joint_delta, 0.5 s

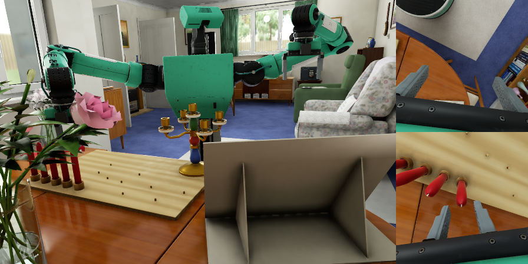R joints 118 54 -124 93 106 -79 22, 613 -378 175, 0 0 -100, -20 98 0, 40. L joints 11 108 17 126 122 -101 41, 352 406 344, 0 0 -100, 0 100 0, 110. Torso joints 475. Base. Camera 1427 134 427, -96 -11 -26, -10 99 -5

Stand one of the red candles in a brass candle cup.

R442511519510460529511500 L501500501499501499500500 T499 B500500500
